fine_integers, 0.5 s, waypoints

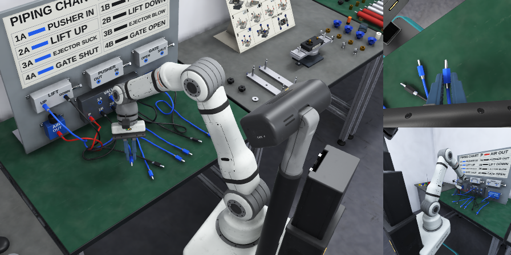R 487 35 80, -31 33 -89, 73 68 0, 11. Base. Camera -219 809 1222, 37 -62 -69, -83 -55 4
48704,3480,7965,-10734,-24763,-2507,1149,0,0,0

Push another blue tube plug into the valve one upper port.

53132,414,11965,-18849,-20006,-4622,0,63,-1,-3
